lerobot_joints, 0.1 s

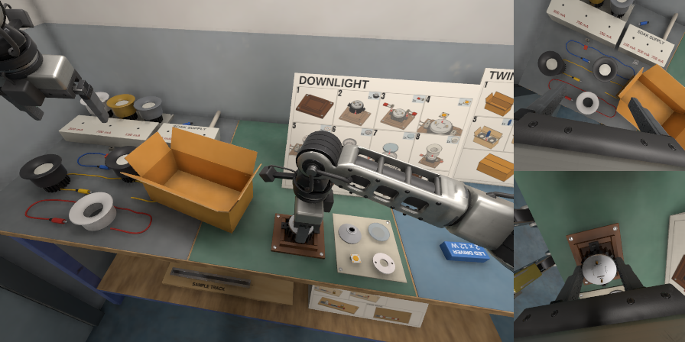R joints 58 24 -75 99 -119 95 -17, 405 -61 851, 0 0 -100, 100 -5 0, 57. L joints 73 72 -57 103 -108 95 35, 474 413 1059, 33 15 -93, 17 -98 -9, 110. Torso joints 433. Base. Head 6 46. Camera 120 9 1307, 69 7 -72, 11 -99 0
{"right_j1.pos": 57.8, "right_j2.pos": 23.9, "right_j3.pos": -74.7, "right_j4.pos": 99.2, "right_j5.pos": -119.0, "right_j6.pos": 95.3, "right_j7.pos": -17.4, "right_grip.pos": 52, "left_j1.pos": 73.0, "left_j2.pos": 71.8, "left_j3.pos": -56.6, "left_j4.pos": 103.1, "left_j5.pos": -108.3, "left_j6.pos": 94.8, "left_j7.pos": 35.1, "left_grip.pos": 100, "t1.pos": 433.2, "forward.pos": 0.0, "left.pos": 0.0, "turn_left.pos": 0.0, "pan.pos": 6.1, "tilt.pos": 45.9}

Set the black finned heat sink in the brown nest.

{"right_j1.pos": 57.2, "right_j2.pos": 23.9, "right_j3.pos": -75.1, "right_j4.pos": 98.7, "right_j5.pos": -119.6, "right_j6.pos": 94.5, "right_j7.pos": -17.7, "right_grip.pos": 43, "left_j1.pos": 73.0, "left_j2.pos": 71.8, "left_j3.pos": -56.5, "left_j4.pos": 103.1, "left_j5.pos": -108.3, "left_j6.pos": 94.9, "left_j7.pos": 35.2, "left_grip.pos": 100, "t1.pos": 433.1, "forward.pos": 0.0, "left.pos": 0.0, "turn_left.pos": 0.0, "pan.pos": 6.0, "tilt.pos": 45.9}
